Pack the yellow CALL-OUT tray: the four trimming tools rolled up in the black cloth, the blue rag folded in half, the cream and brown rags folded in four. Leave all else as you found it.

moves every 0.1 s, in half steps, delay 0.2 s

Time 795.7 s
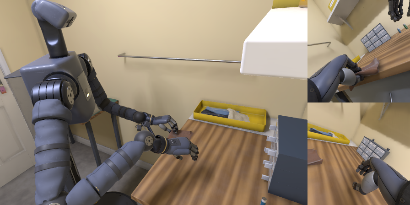C526 R525635396530592523593466513032t515524624i521571625m504571625r487570621l473573609e430611325 L520655464566573482429568517000t515463626i521448626m504449627r487453621l472450609e408633527

Lt504467484i498519491m501510494
hold
Lt504467485m500509495
hold
L500498500
L504488499
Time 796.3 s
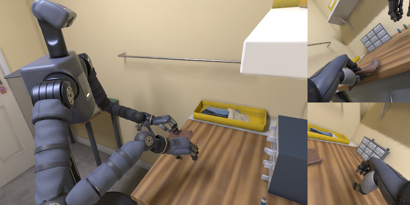C526 R525635396530592523593466513032t515524624i521571625m504571625r487570621l473573609e430611325 L520655464566573482429568517000t514462625i520448626m504449626r487453621l473451609e408633527

L505476497
L507470496
L507470496
L509470496
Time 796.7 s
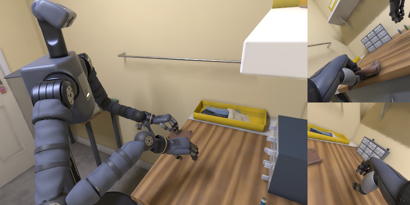C526 R525635396530592523593466513032t515524624i521571625m504571625r487570621l473573609e430611325 L521652464566573482429568517000t514462625i520448626m503450625r487453621l473451609e410632528

L511470495
L512472497502500499500
L514472498
L516472498e530486511
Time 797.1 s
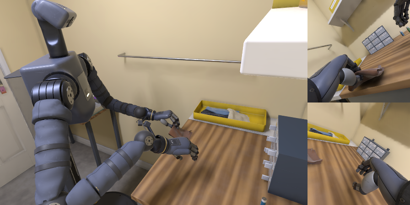C526 R525635396530592523593466513032t515524624i521571625m504571625r487570621l473573609e430611325 L523646463566573482429568517000t514462625i520448626m503450625r487453621l473451609e414631530

L518472497
L518474499502502499500
L519474501
L517474502
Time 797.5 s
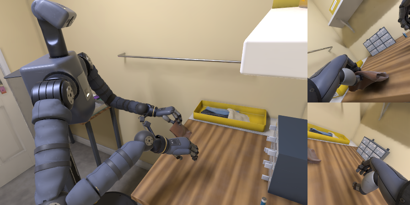C526 R525635396530592523593466513032t515524624i521571625m504571625r487570621l473573609e430611326 L527640463566573483429568517000t514462625i520448626m503450625r487453621l473451609e420628532

L517476502
L518476504502500499500
L518478504
L518476506
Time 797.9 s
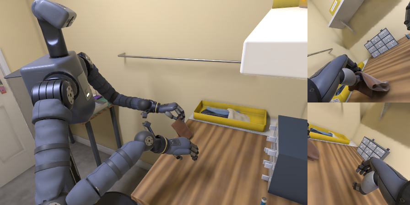C526 R525635396530592523593466513032t515524624i521571625m504571625r487570621l473573609e430611326 L531634463566573483429568518000t514462625i520448626m503450625r487453621l473451609e426626533

L519476508501500498500
L519478510
L519478510
L521478511502502499500
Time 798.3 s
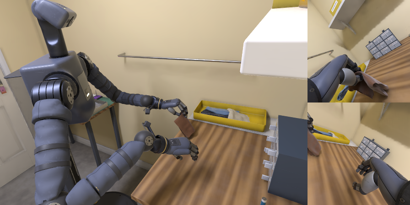C526 R525635396530592523593466513032t515524624i521571625m504571625r487570621l473573609e430611326 L535629464566573484430568519000t514462625i520448626m503450625r487453621l473451609e430623535

L521478511
L520480513
L521480515
L523480517502500499500
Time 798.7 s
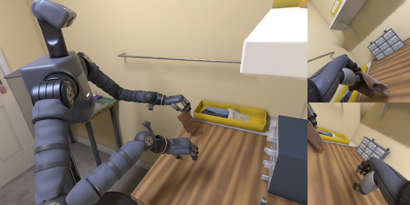C526 R525635396530592523593466513032t515524624i521571625m504571625r487570621l473573609e430611326 L539624466567573484430569521000t514462625i520448626m503450625r487453621l473451609e435620536

L521482515
L513490509
hold
L500498500
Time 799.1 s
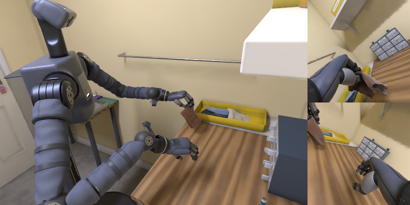C526 R525635396530592523593466513032t515524624i521571625m504571625r487570621l473573609e430611326 L544620470567573485430568522000t514462625i520448626m503450625r487453621l473451609e438616539

hold
hold
hold
hold
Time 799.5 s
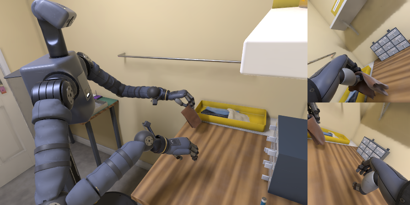C526 R525635396530592523593466513032t515524624i521571625m504571625r487570621l473573609e430611326 L545620470567573485430568522000t514462625i520448626m503450625r487453621l473451609e439616539

hold
hold
hold
hold
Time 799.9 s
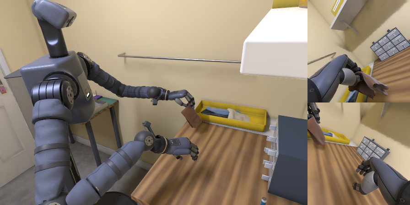C526 R525635396530592523593466513032t515524624i521571625m504571625r487570621l473573609e430611326 L545620470567573485430568522000t514462625i520448626m503450625r487453621l473451609e439616539

hold
B505500500
B518500500
B534500500
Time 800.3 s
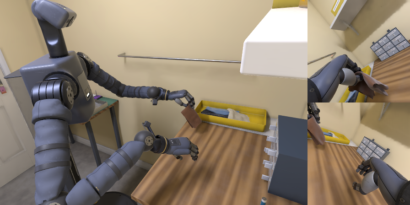C526 R525635396530592523593466513032t515524624i521571625m504571625r487570621l473573609e430611326 L545620470567573485430568522000t514462625i520448626m503450625r487453621l473451609e439616539

B543500500
B542500500
B532500499
B516500499
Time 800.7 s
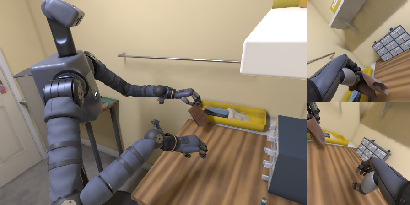C526 R537635398531592523593466513032t515524624i521571625m504571625r487570621l473573609e443611328 L557619472567573485430569521000t514462625i520448626m503450625r487453621l473451609e451616541

R483490498499500498500
hold
hold
hold
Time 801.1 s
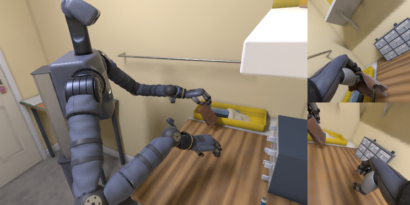C526 R548636399530593523593467513032t515524624i521571625m504571625r487570621l473573609e451611329 L567621473566573485430568522000t514462625i520448626m503450625r487453621l473451609e460616542

hold
hold
R496498499
hold
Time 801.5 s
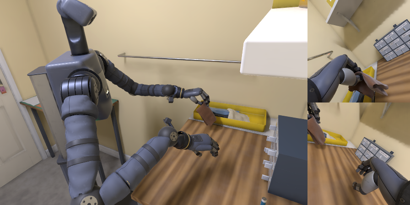C526 R547636399530593523593467513032t515524624i521571625m504571625r487570621l473573609e451611329 L566620474567573485430568522000t514462625i520448626m503450625r487453621l473451609e460616542

hold
hold
hold
hold
